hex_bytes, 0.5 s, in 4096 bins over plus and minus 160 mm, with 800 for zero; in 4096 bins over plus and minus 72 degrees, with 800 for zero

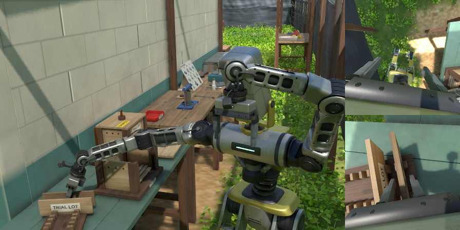R -523 832 1443, -44 90 -2, -3 1 100, 38. L 170 396 987, 0 100 0, -79 0 61, 110. Base. Camera 906, -1 30 95, 100 5 0

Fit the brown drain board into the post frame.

801801807800800800FFF800800800800800800000800800800
